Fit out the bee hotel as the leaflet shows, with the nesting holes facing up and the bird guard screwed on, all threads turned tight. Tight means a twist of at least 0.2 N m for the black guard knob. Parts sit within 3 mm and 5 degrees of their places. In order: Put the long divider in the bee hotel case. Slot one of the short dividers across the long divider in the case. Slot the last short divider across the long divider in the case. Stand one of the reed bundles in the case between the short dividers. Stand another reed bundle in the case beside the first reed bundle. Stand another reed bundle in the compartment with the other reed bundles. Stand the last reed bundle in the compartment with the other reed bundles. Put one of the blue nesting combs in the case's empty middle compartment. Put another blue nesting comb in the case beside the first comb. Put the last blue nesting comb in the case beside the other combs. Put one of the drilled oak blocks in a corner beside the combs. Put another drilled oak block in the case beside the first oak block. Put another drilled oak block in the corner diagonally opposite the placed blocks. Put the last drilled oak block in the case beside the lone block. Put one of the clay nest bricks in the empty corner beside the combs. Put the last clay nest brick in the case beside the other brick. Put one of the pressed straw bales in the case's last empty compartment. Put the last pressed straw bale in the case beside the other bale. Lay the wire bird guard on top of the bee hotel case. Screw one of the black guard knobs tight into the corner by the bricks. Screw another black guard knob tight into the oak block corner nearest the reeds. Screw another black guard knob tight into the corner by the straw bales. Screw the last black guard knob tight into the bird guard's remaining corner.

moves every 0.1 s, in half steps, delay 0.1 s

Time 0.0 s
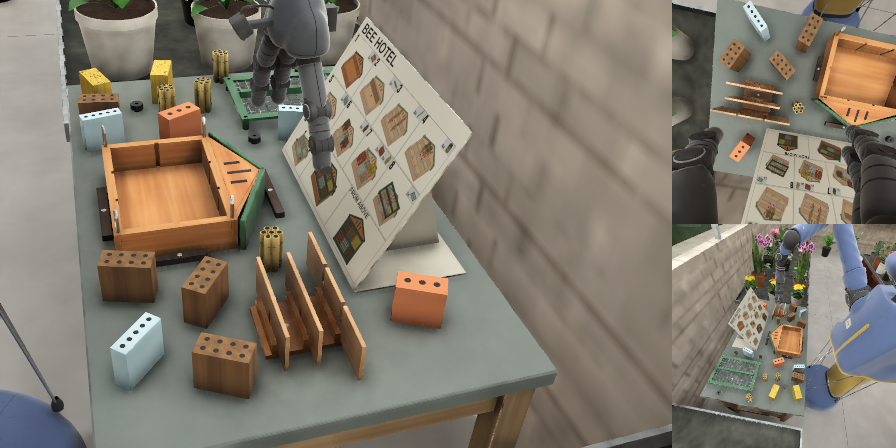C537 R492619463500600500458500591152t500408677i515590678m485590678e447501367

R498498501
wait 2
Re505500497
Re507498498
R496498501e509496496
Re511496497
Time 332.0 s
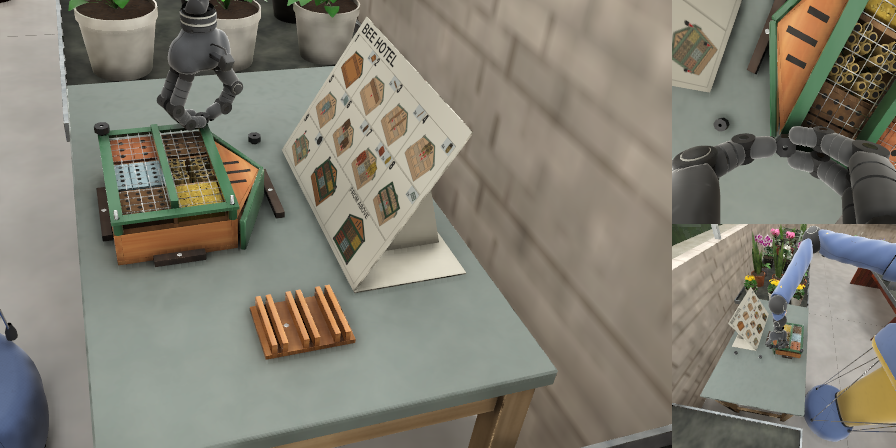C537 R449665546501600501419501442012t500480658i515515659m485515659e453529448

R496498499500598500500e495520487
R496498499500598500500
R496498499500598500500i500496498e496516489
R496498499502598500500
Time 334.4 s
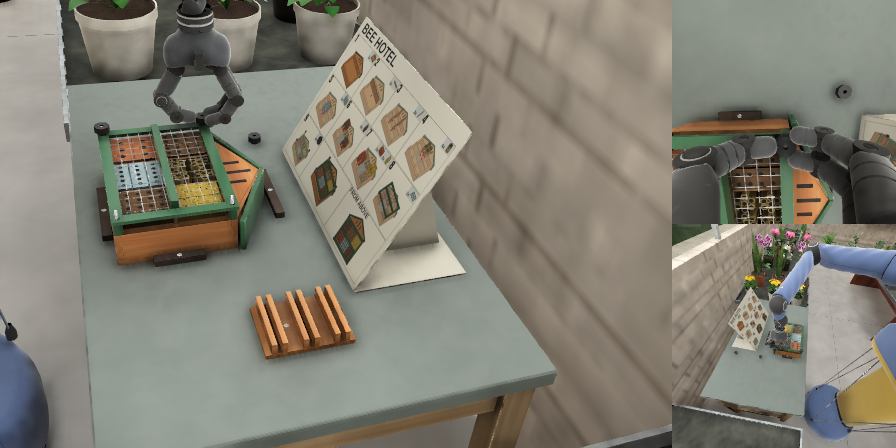C537 R448665545502600501597498524013t500481658i515516660m485516660e449546441

R496494501500488500500t500502499i500498499m500498499
R498494500500472500500t500499500i500501500m500501500
R498496500500454498500t500498500i500502500m500502500
R498496498500432498500t500497500i500503500m500503500e502486498
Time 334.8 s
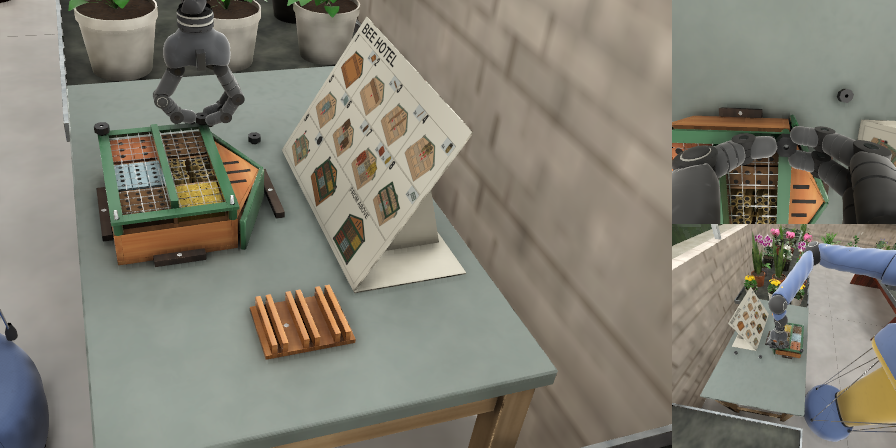C537 R448665545501600501594498533014t500480658i515517660m485516660e449545441

R498496500500412500500t500496500i500504500m500504500
R498496500498404500500t500495500i500506499m500507500
R498496500498404498500t500497500m500507500
R498496500500404498500i500503500m500504500e502484502
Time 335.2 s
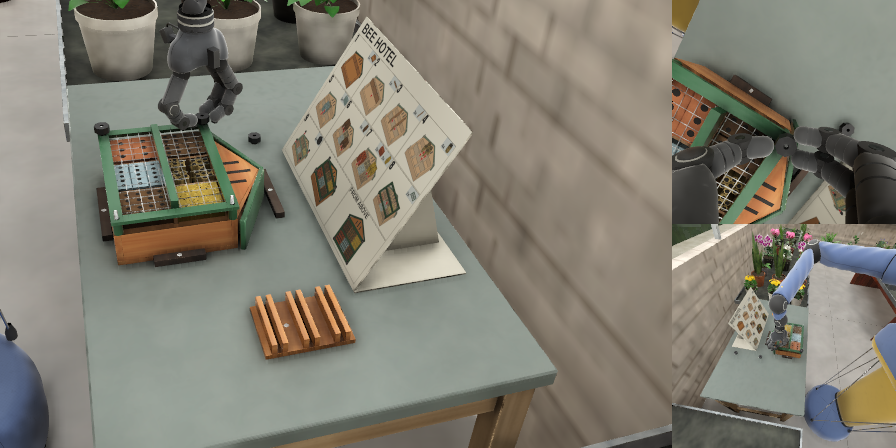C537 R448665545501600501559498581023t500476658i515521660m485521660e450543442

R498498500500406500500m500501500
R498496502500404500500m500499500
R498498500500404498500e502486502
R498496502500404498500
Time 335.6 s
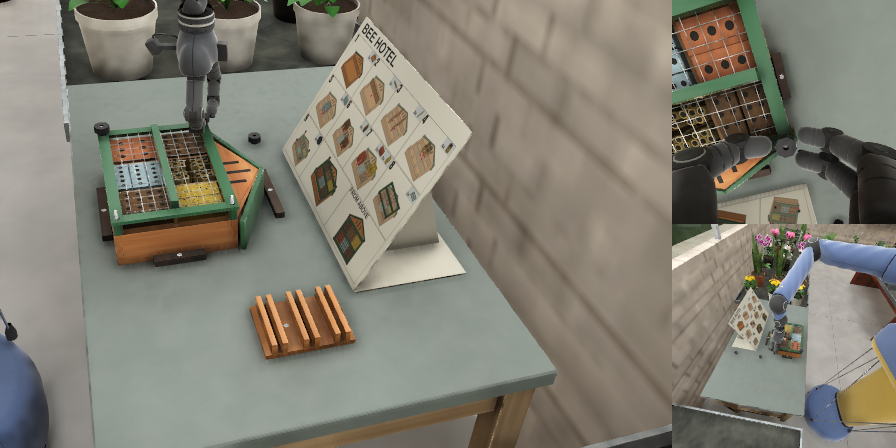C537 R448665545501600501491499600028t500474658i515524660m485525660e450540442

R498496502498406498500
R498496502498404500500
R498498502500404500500e503482503
R498498502500406498500
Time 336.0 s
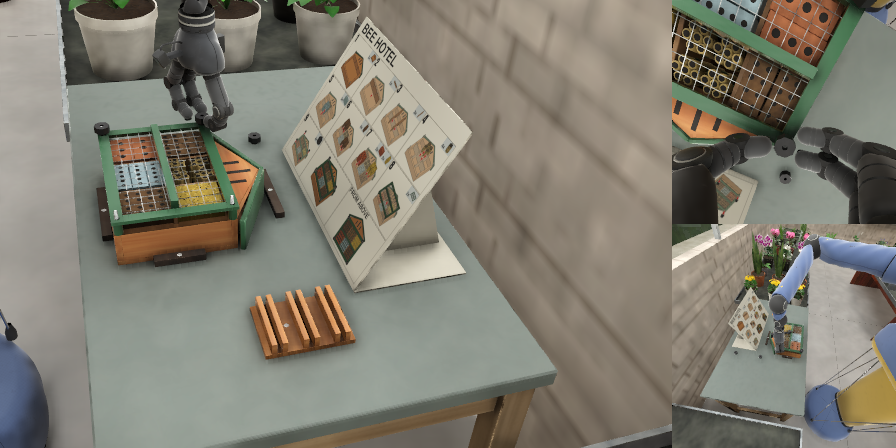C537 R449665545501600501427500568028t500474658i515524660m485524660e451537444

R497496503500404498500
R496496501498404500500
R498496500500404498500e503482503
R498498502500406498500
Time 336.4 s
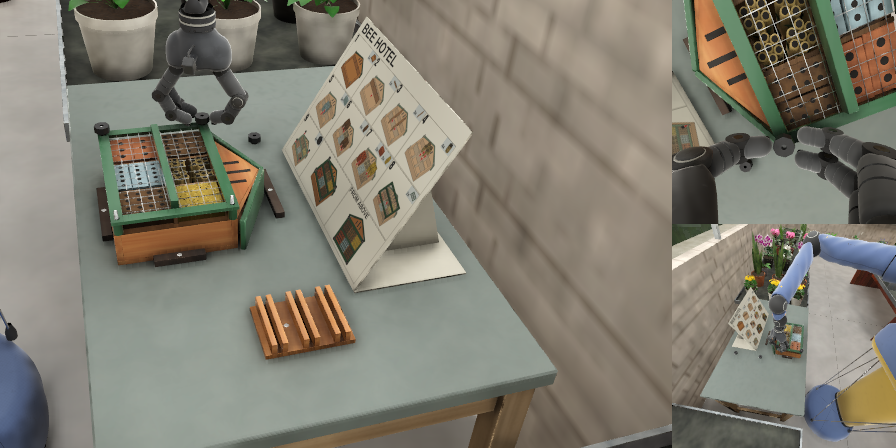C537 R449665545501600501400501503028t500474658i515524660m485524660e452534446

R497496503500406498500
R497496503500404500500
R496496501498404500500e504482507
R496498501498406498500
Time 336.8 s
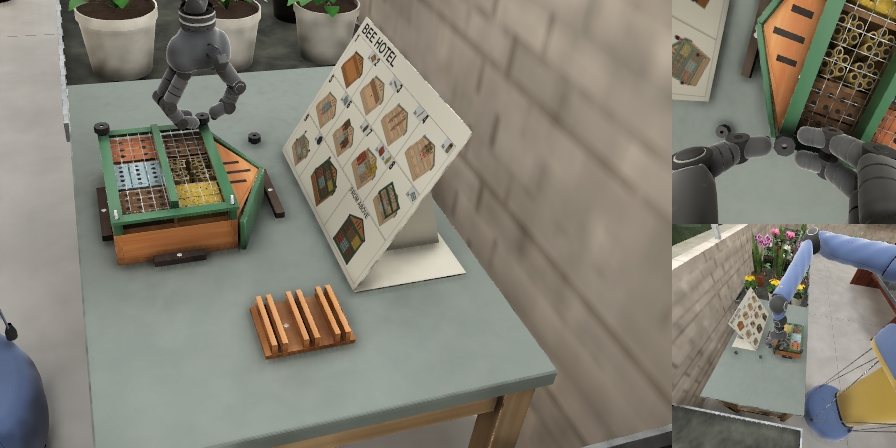C537 R449665546501600501423501436028t500474658i515524660m485524660e453530447

R497496503500404498500e504478507
R496498501500404500500
R496496501500404500500
R496496501500406498500
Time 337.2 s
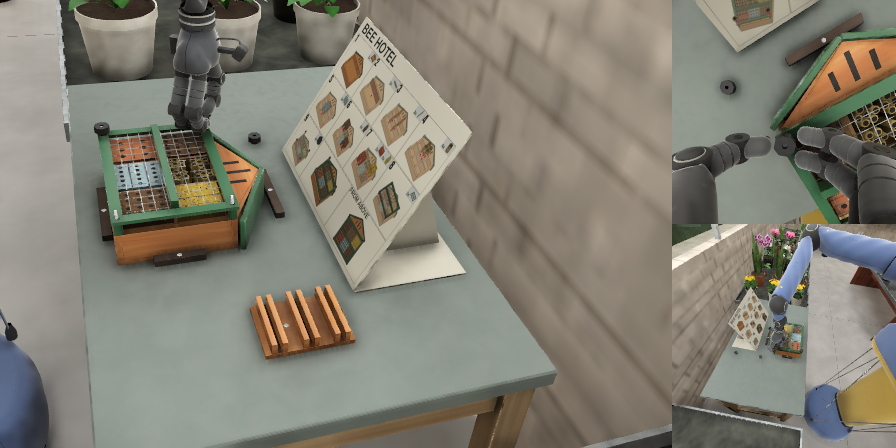C537 R448665546501600501484501401027t500474658i515524660m485524660e454525450

R498496500500404498500e504482507
R496498501500404500500
R497496503500406500500
R496496501498404498500e503480514
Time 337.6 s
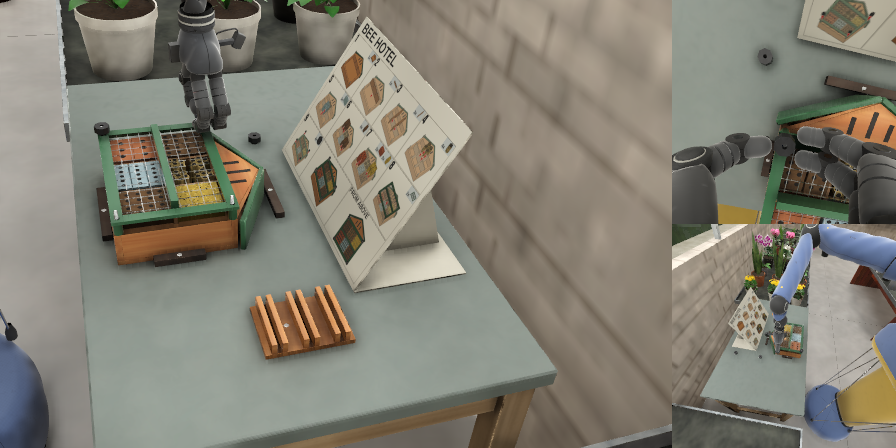C537 R448665545501600501553500415027t500474658i515524660m485524660e454522452

R496496501500402498500
R496496501500406498500e502480508
R498496498500438500500
R498498500500476500500
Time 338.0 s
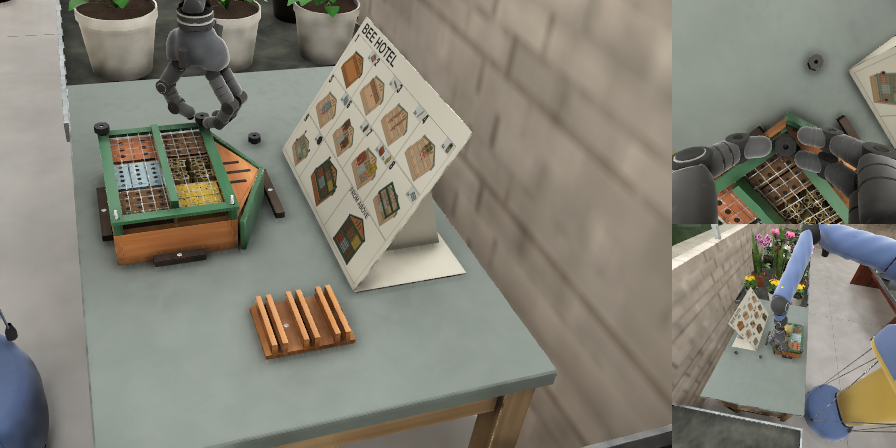C537 R448665545502600501596499471027t500474658i515524660m485524660e455517455

hold
hold
Rt500502500i500498500m500497500
R498498502500506500500t500505500i500495500m500495500
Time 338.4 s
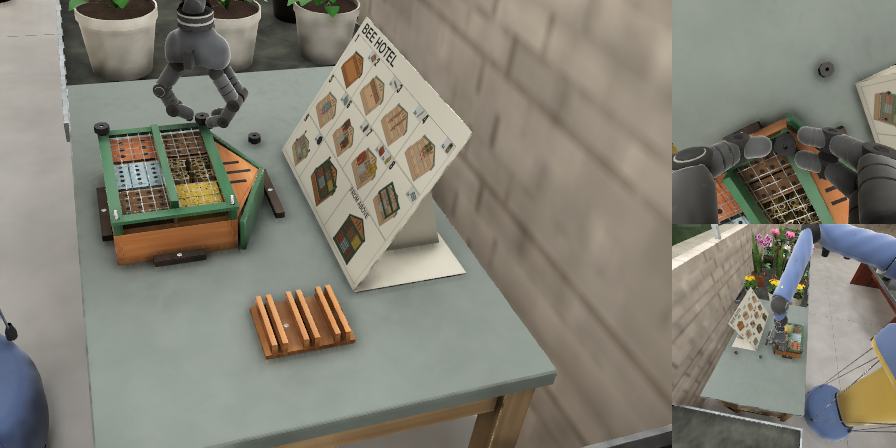C537 R448665545502600501598499482027t500474658i515524660m485524660e455516455

R498498502500514500500m500495500
R496498501500528500500i500495500m500495500
R496498501500556500500t500498500i500495500m500495500
R498498502500584500500i500495500m500496500e498520492
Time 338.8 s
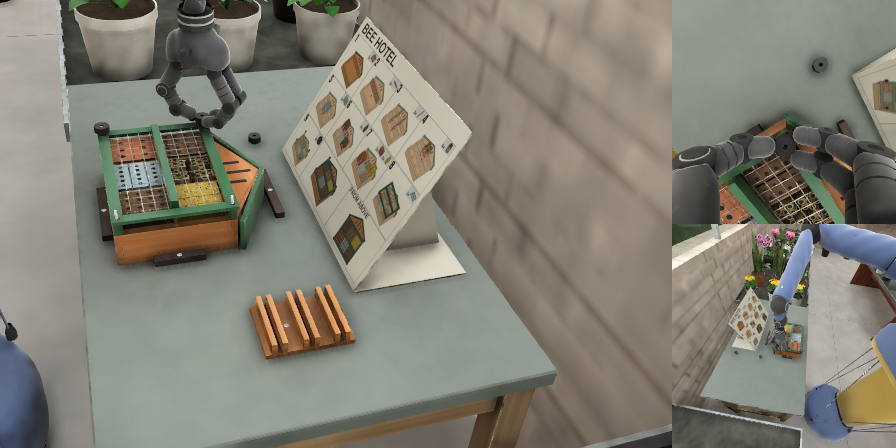C537 R448665545501600501594499465018t500478658i515519660m485518660e455517454

R498498500500596500500t500502499i500498499m500498499
R498498500500598500500t500509496i500495497m500494496
R496498501500596500500t500515492i500491494m500489493e497524488
R496496501500598500500t500513493m500490494
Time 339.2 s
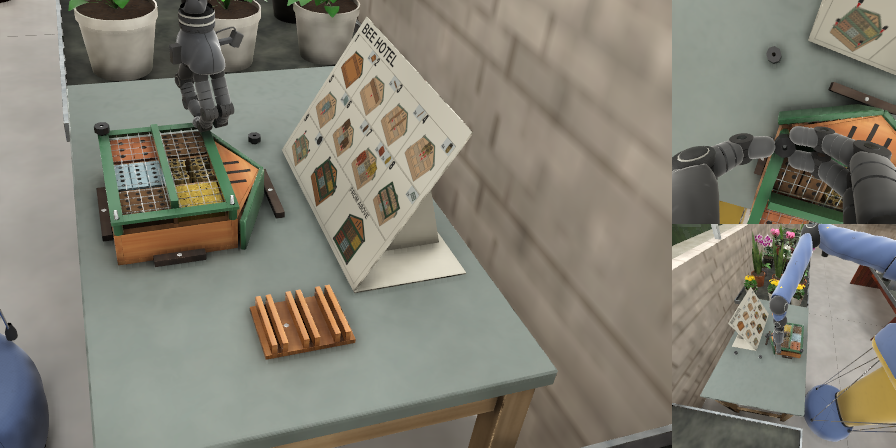C537 R448665546501600500549500413014t500479658i515515659m485516659e454522452

R498496500502598500500t500513494i500490495m500489495e495520487
R498494500502598500500t500512495i500491496m500490496
R498494500502598500500t500511495
R498496500500598502500t500510495i500492496m500491496e496522489
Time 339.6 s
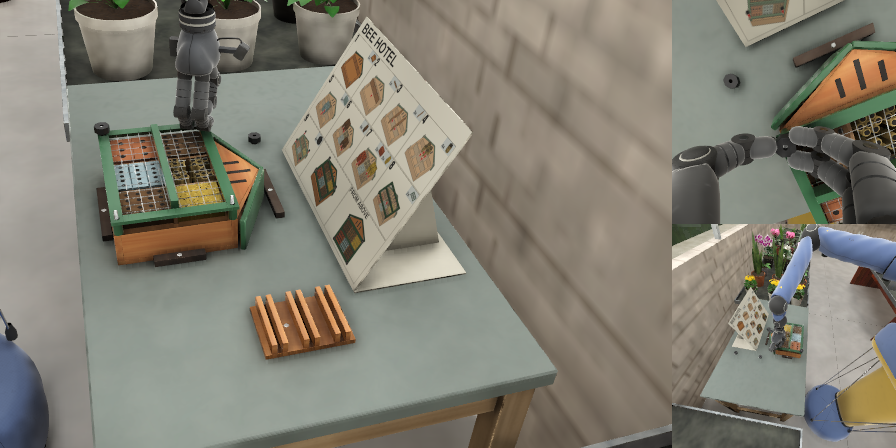C537 R449665546501600501478501402012t500481658i515515659m485515659e454526450

R498496500500598502500i500493497
R498496500500596500500t500509496i500494497m500492497e496518489
R496496499500596500500t500508496m500493497
R496496499502598500500e495514485
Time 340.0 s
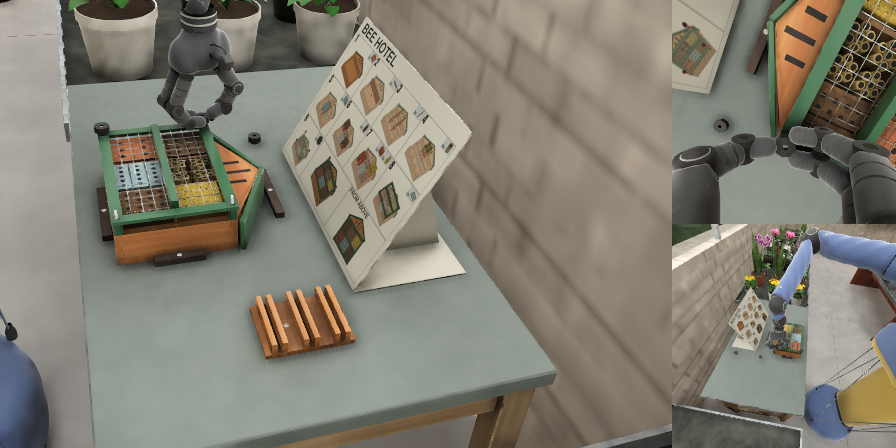C537 R449665546500600501418501443013t500480658i515515659m485515660e453530448

R496496499502598500500i500495498
R496496499500598500500t500507497m500494497
R496496499500598500500
R496496501500598500500e496516491
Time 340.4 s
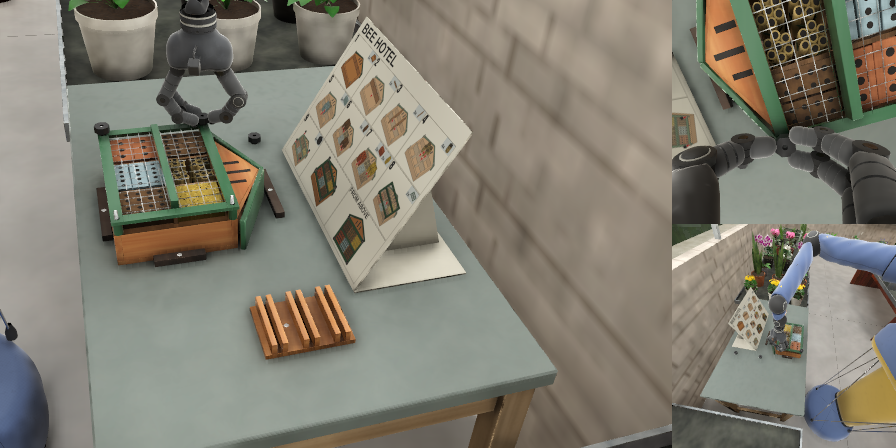C537 R449665545501600501401501513013t500480658i515515659m485515660e452534445

R496498501500598500500
R496498501500598500500
R496496499500598500500e496514489
R496498499500598500500
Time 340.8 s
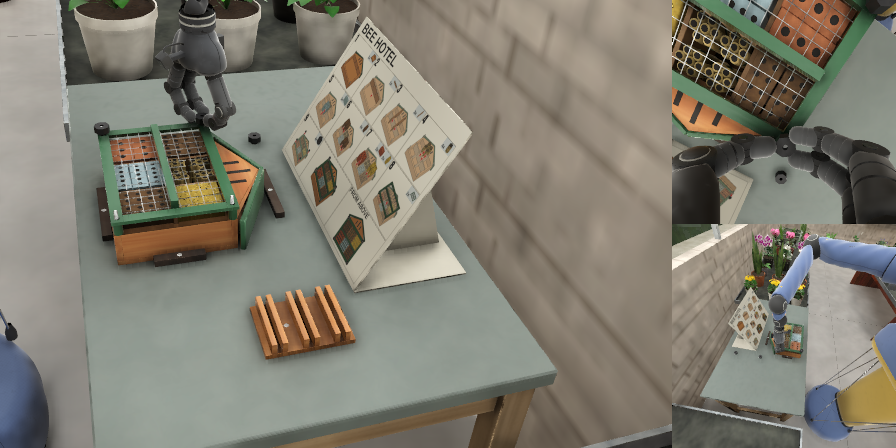C537 R449665545501600501434500575013t500480658i515515660m485516660e451537444

R496498501500598500500
R496496501502598500500e494516489
R496496501502596500500
R496498501500596502500i500495498
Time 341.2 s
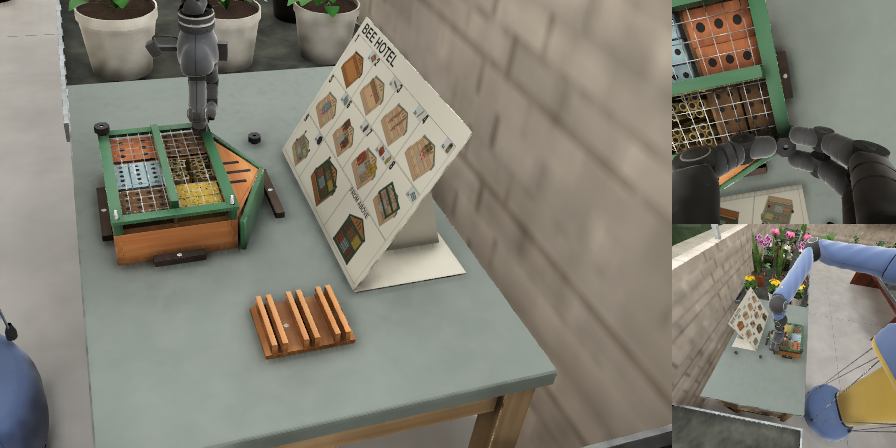C537 R449665545502600501502499600013t500480658i515515660m485516660e450540443

R496498501500594502500e496512493
R496496501500594500500
R496496501500594500500
R496498501500594500500e496512493
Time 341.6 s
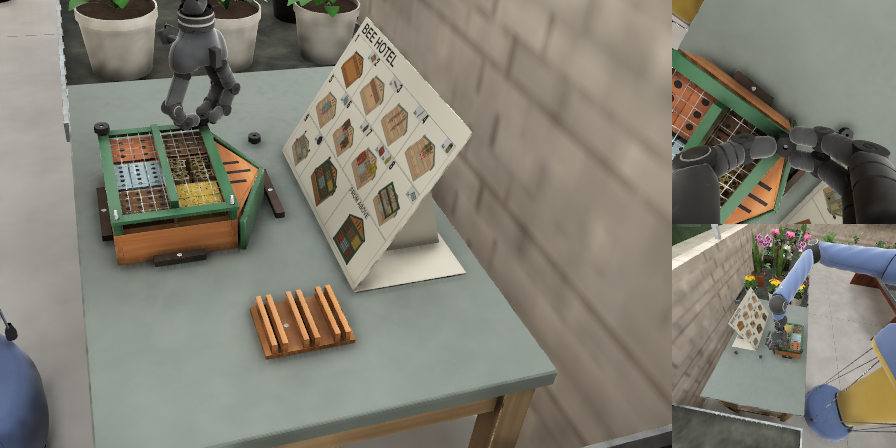C537 R448665545501600501567499574013t500480658i515515660m485516660e450543442

R496496501502592500500
R496496501500572500500
R496498501500536500500
hold
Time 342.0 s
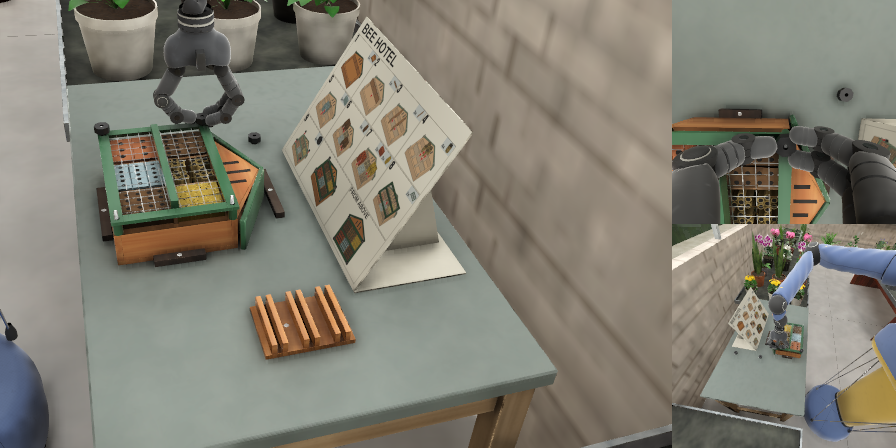C537 R448665545501600501597499525013t500480658i515515660m485516660e449546441

Rt500505498i500496498m500495498
Rt500505497
R498496498t500503499i500498499m500497499
R498496498500494500500t500501500i500499500m500499500
R498496500500482498500t500499500i500501500m500501500
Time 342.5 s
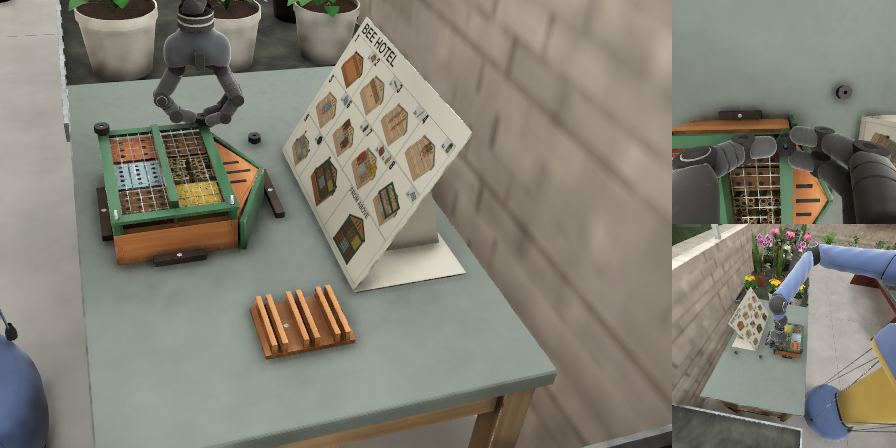C537 R448665545501600501597498525014t500480658i515516660m485516661e449546441

R498496500500464498500t500497500i500502500m500503500
R498496500500442500500t500496499i500504499m500504499e502488498
R498496500500422500500t500494499i500507499m500507499
R498496500500410498500t500497500
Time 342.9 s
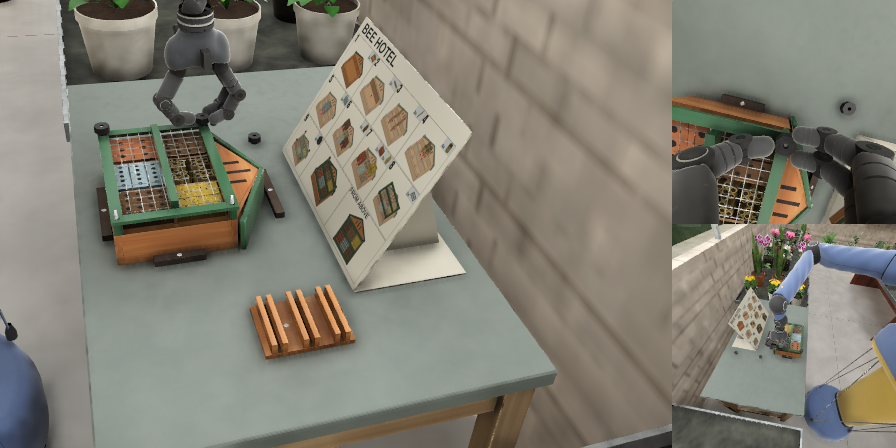C537 R448665545502600501583498556020t500477658i515519660m485519660e449545441

R498496500498408498500i500504500e502488502
R498496500498406500500
R498498500498406500500e502488502
R498498500500406500500
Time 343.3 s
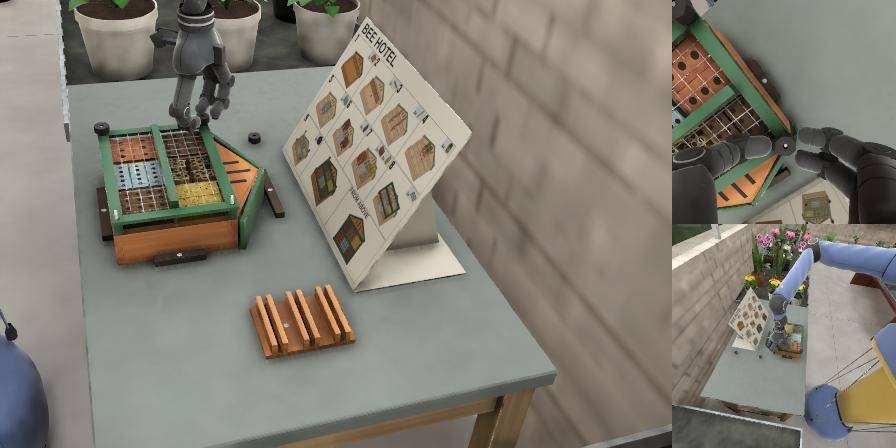C537 R448665545501600501527499596028t500474658i515524660m485524660e450542442

R498496502500406498500e503486503
R498496500500406498500
R498496502500404500500
R498498502500406500500e503484503
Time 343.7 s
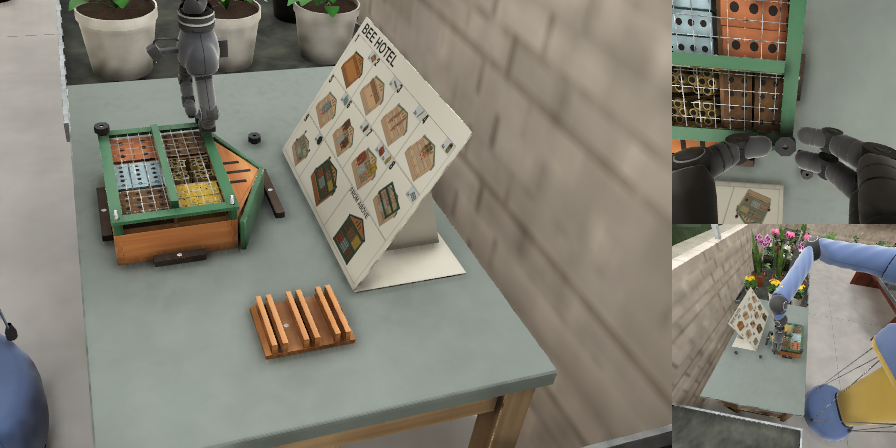C537 R449665545501600501458499591028t500474658i515524660m485524660e450539443

R498498502500406498500
R498496502500404498500
R497496503498406498500e504488507
R497496503498406498500
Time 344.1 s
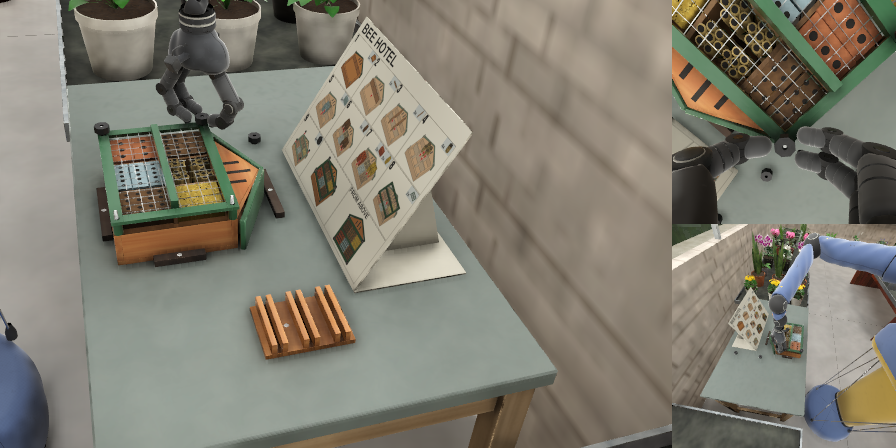C537 R449665545501600501409500541028t500474658i515524660m485524660e451536444

R497496503500404500500e503484503
R498498500500402500500
R498496500500402498500
R497496503500402498500e504480507
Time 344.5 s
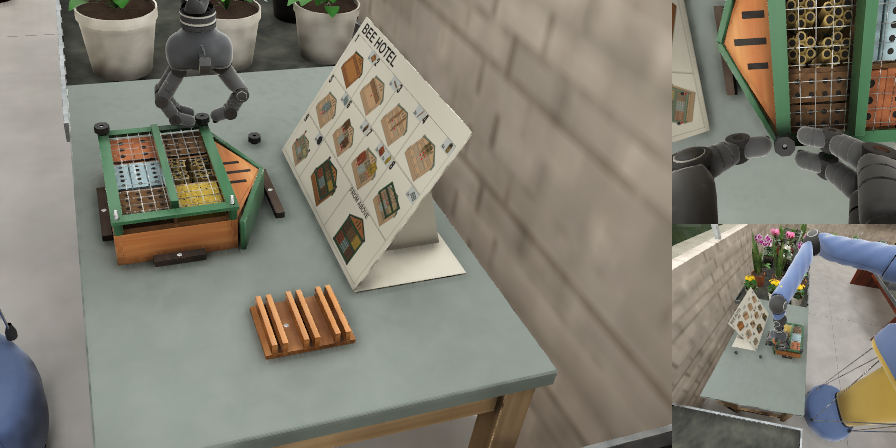C537 R449665545501600501405501470028t500474658i515524660m485524660e452532446

R496498501498402498500
R497496503498402498500
R496498501500400500500e501488506
R496496501500400500500
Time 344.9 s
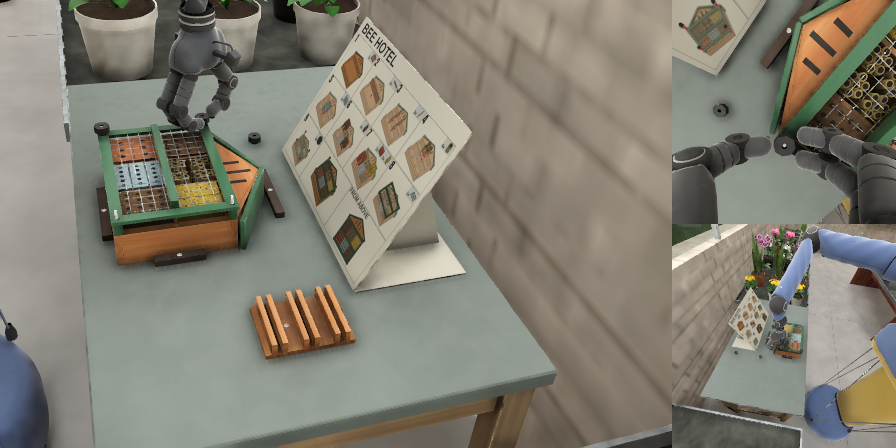C537 R448665546501600501450501414028t500474658i515524660m485524660e453529449

R496496501500402498500
R496496501500402498500
R496498501498402500500
R496496501498402500500e505474515
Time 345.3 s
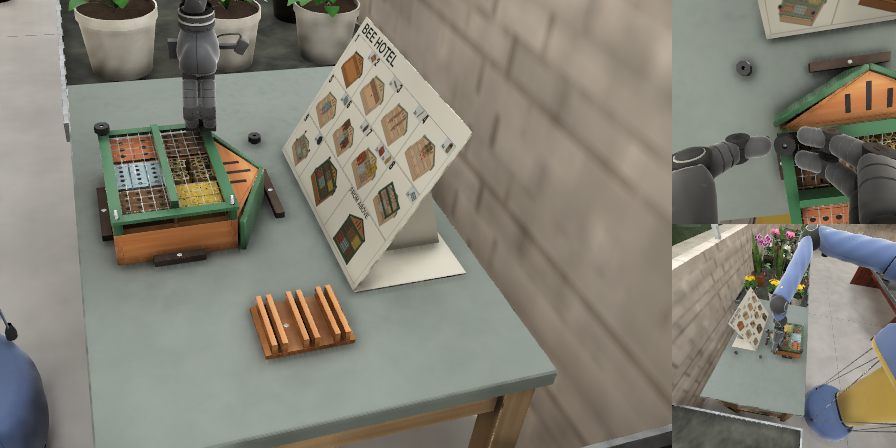C537 R448665545501600501522500402028t500474658i515524660m485524660e454525450

R496496501500402498500
R497496503500400498500
R496498499500400500500e502478508
R498496500500410500500
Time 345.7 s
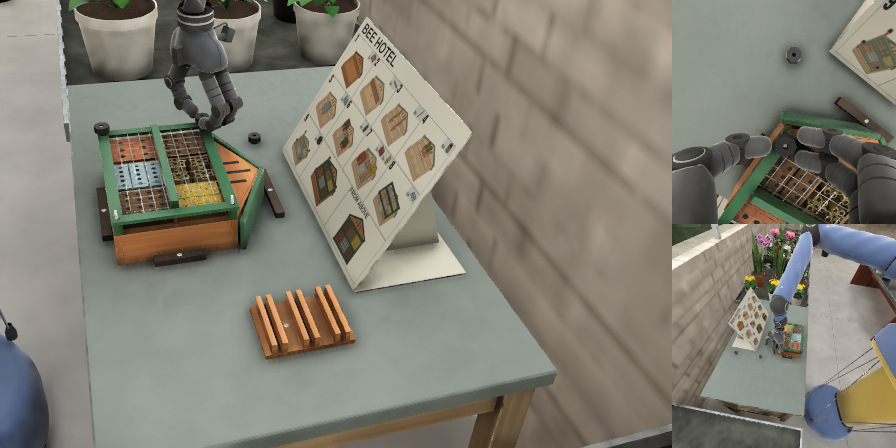C537 R448665546502600501582499443028t500474658i515524660m485524660e455520453

R498496500500444500500
R496496501500480500500
hold
hold
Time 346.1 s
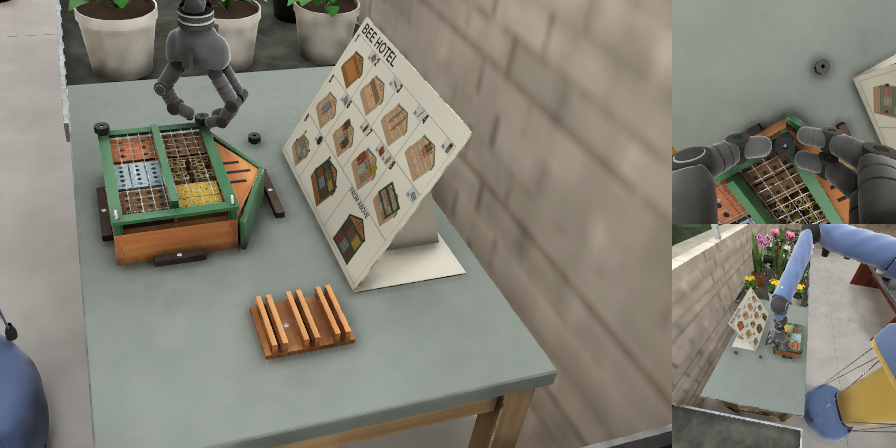C537 R448665545501600501597499474028t500474658i515524660m485524660e455517455

R498498500t500506500i500496500m500496500
R498500500500506500500t500507500i500489500m500489500
R498500500500516500500
R498498500500528500500t500499500i500495500m500495500
R498498502500556500500t500500499i500499499m500499499
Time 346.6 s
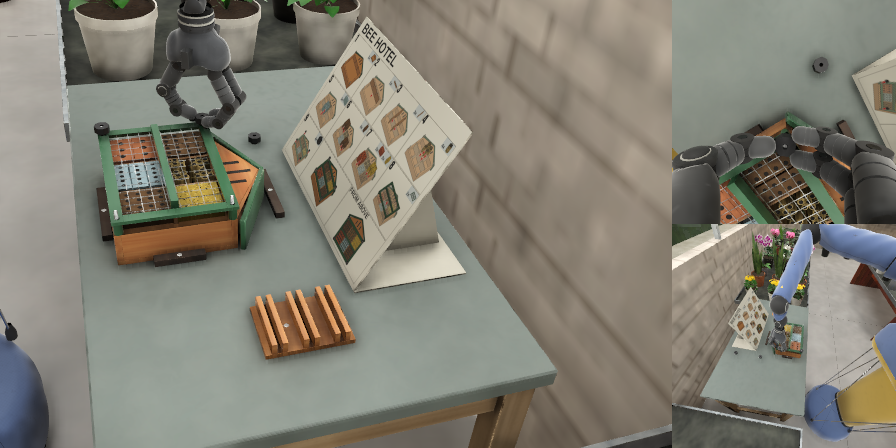C537 R448665545501600501595499469015t500479659i515517660m485517660e455517454

R497498503500584500500t500507495i500495496m500495496
R496498501500598500500t500514492i500491495m500490494e498522490
R498498500500600500500t500515492i500489494m500488493
R496496501500600500500t500515493i500488495m500488494
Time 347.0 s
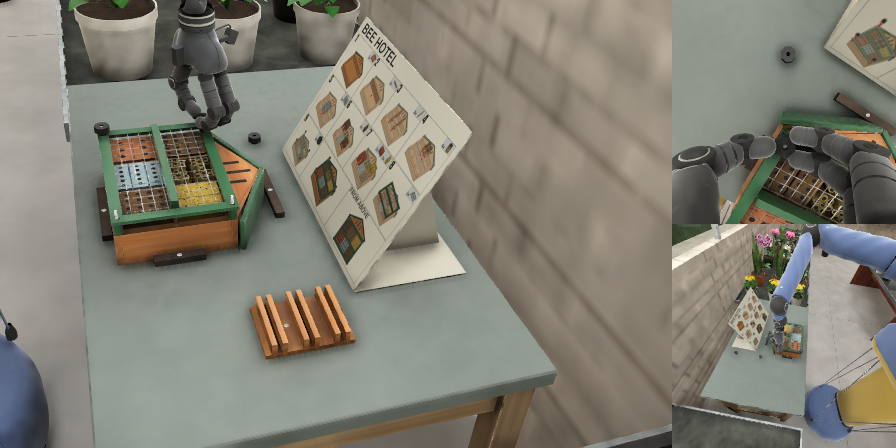C537 R448665546501600501564500423013t500480657i515515659m485516659e454521452

R496496501500598500500t500514493e497522486
R496496501502600502500
R496496501502600502500t500512493e495520485
R496496499502600502500t500512494i500489495m500489495
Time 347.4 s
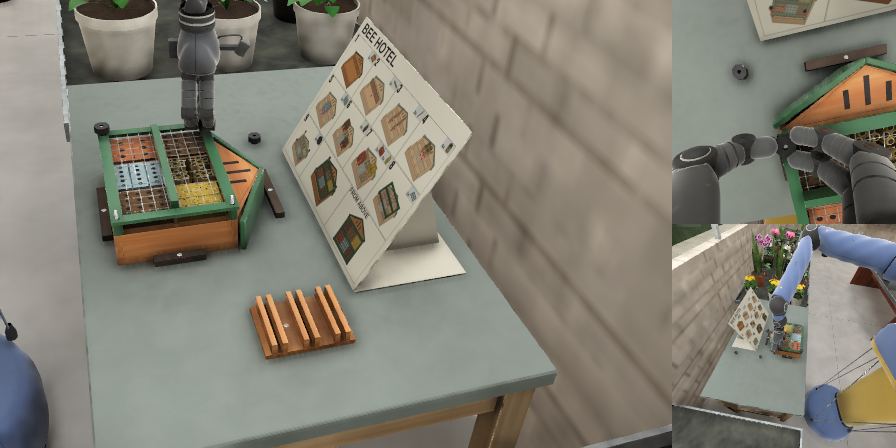C537 R449665546501600501496501400012t500481658i515516660m485515660e454526450

R496498501500600502500t500511495m500490495
R496498501500600500500i500490495e496522491
R496498501502600500500t500510495m500491495
R496498501502596500500e495518485
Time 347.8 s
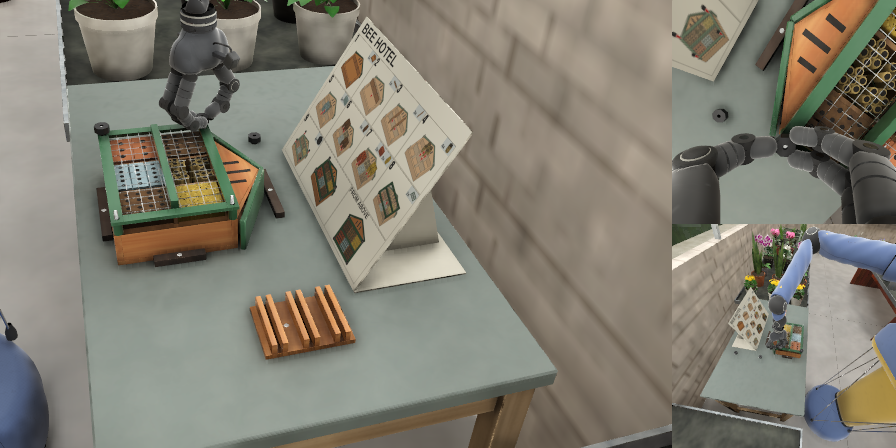C537 R449665545501600500429501430013t500480658i515516660m485515660e453530448

R496498501502594500500i500491496
R496498501502594500500
R496498501502596502500m500492495e494518489
R496498501500596502500
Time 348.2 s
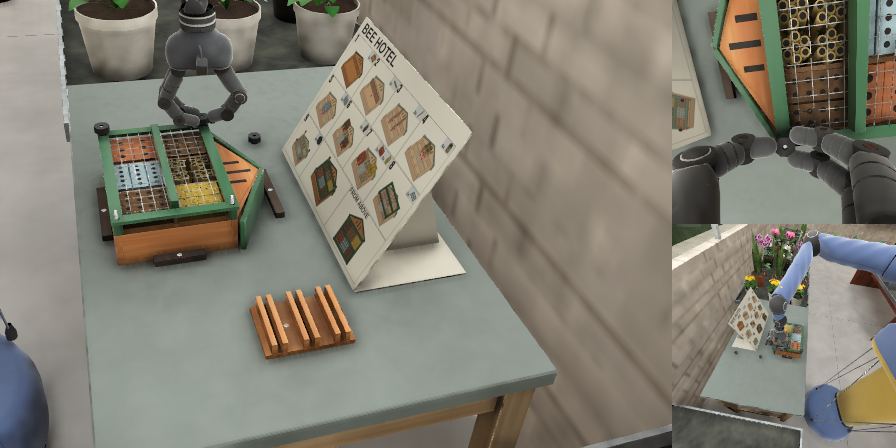C537 R449665545501600501400501494013t500480658i515516660m485515660e452534446

R496498501500594500500
R496498501502592500500e495514487
R496496501502584500500
R496496501500578500500
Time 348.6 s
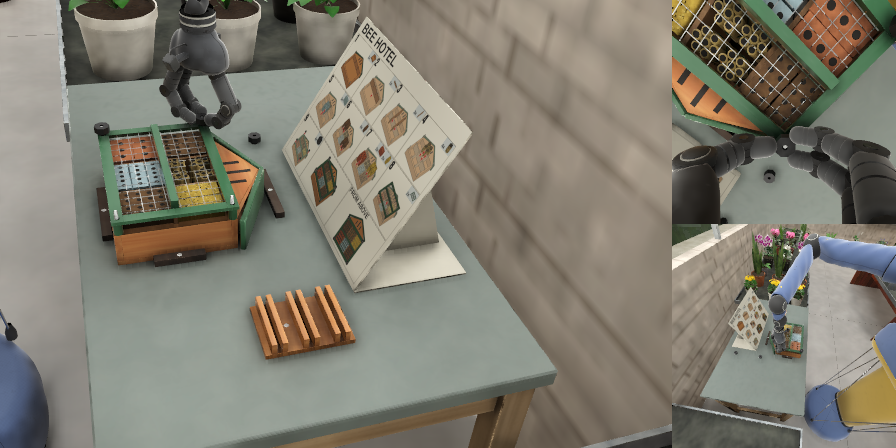C537 R449665545501600501420500560013t500480658i515516660m485515660e451537444

R496498501500574500500
R496498501500574498500e497510495
R496496501500572498500
R496496501500574500500
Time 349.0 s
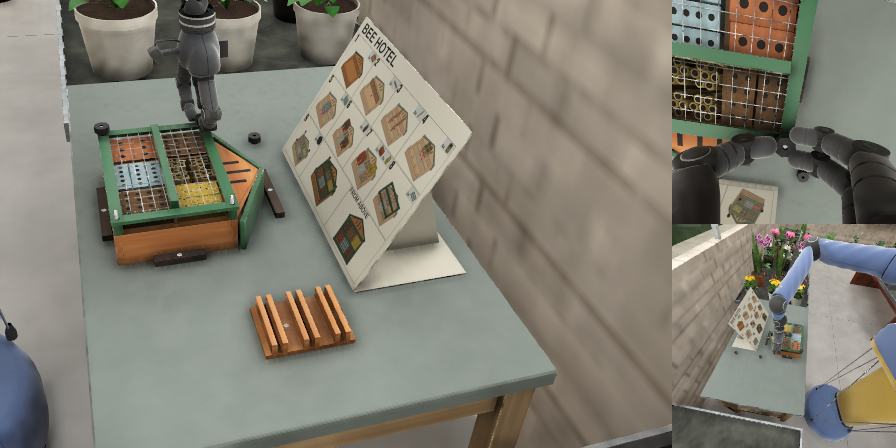C537 R449665545501600501466499594013t500480658i515516660m485515660e451539443

R496498501502574500500
R496498501502574500500e496508491
R498496500500574500500
R498496500500574500500m500490494
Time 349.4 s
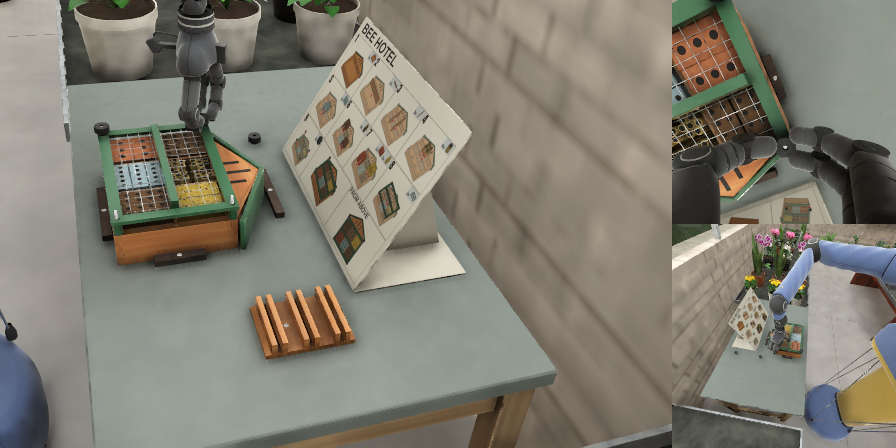C537 R448665545501600502520498598013t500480658i515515660m485516660e450542442

R498498500500574498500
R498498500500568498500
R498496500500550500500
R498498500500476500500
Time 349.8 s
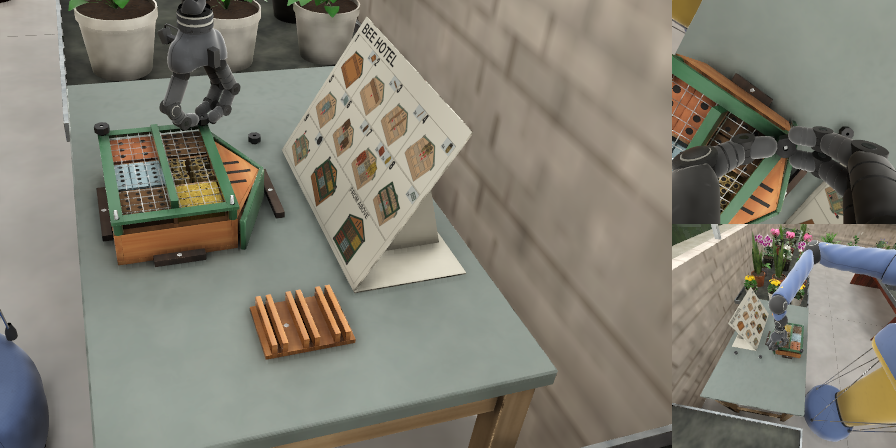C537 R448665545501600501567498575013t500480658i515514660m485518660e449544442

R500498498i500495496m500487493
hold
hold
hold
R498498500
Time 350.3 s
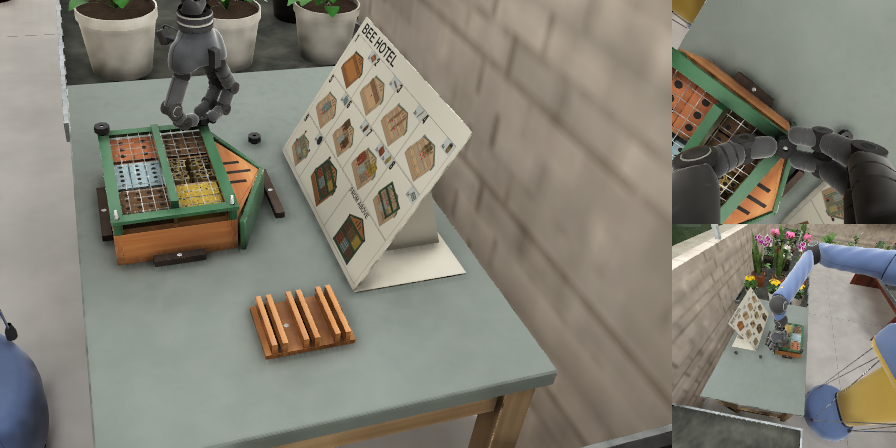C537 R448665545501600502559498581013t500481658i515514659m485517660e449545441

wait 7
Rt500507497i500495498m500491496
R498496500t500502499i500499499m500497499
Rt500499500i500501500m500501500
R500496500t500498500i500502500m500502500
Rt500497500i500504500m500503500
Rt500496500i500506500m500504500
Rt500489500i500515500m500510500
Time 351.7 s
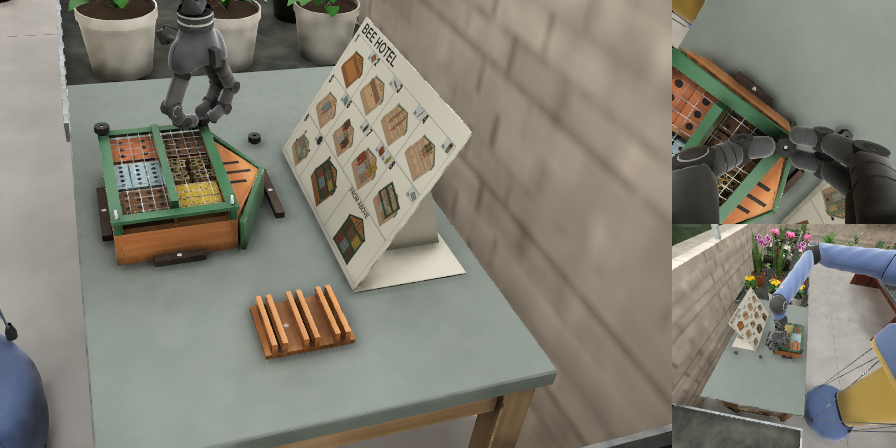C537 R448665545501600501558498581017t500478658i515516659m485520660e449545441

Rt500493500i500515500m500508499
Ri500509500
Ri500502500m500502500
hold
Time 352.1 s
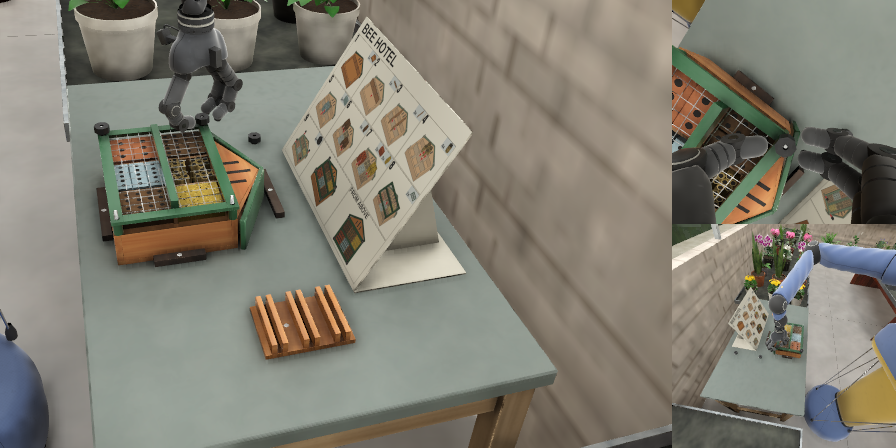C537 R448665545501600501558498581037t500470658i515530660m485528660e449545441

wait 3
R496496501
hold
R498490500
R498474502e504472501
R501464506500498500500e509452504
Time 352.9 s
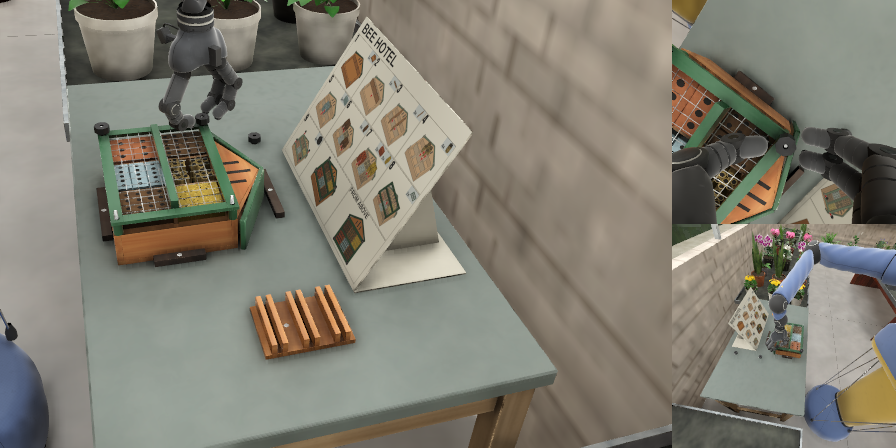C537 R448664545501600501558498581037t500470658i515529659m485529660e449544441

R512466518500486500500e510464518
R523480530500468500500e510484528
R530488534500444500500e511488532
R532494536500424500500e512490536
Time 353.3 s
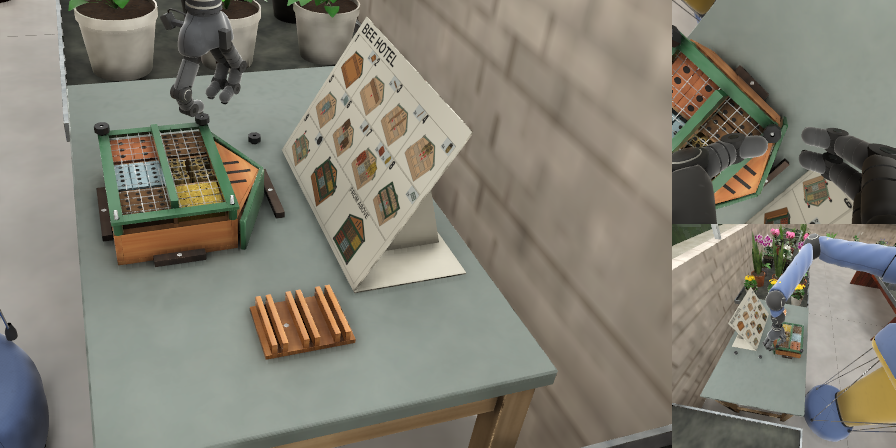C537 R452659550501600502543498590037t500470658i515529659m485529660e451537445

R532496536500416500500e512488534
R530496536500410500500e512484538
R530500534500408498500e512488545
R532504536500408498500e511488543
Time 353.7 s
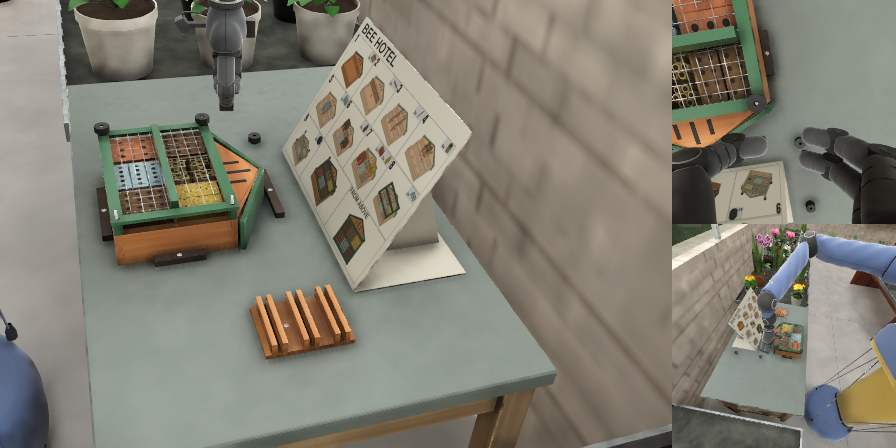C537 R459659557500600501480499598037t500470658i515529659m485529660e454533453

R530512534500408498500e510494545
R527520529500410498500e509496541
R524524526502410498500e507496540
R517534521502408500500e506500538
